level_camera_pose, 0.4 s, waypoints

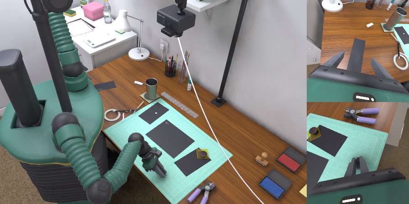R 73 1203 740, 51 85 -13, -25 0 -97, 15. L -408 1089 1403, 56 80 21, 36 -1 -93, 99. Base. Camera 1223, 1 69 72, 100 -2 0
R518801435551585487475500403015 L398772601556580521536499407099 B500500500

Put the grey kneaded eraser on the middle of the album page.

R519790440551585487474500403013 L398772601557580521536499407099
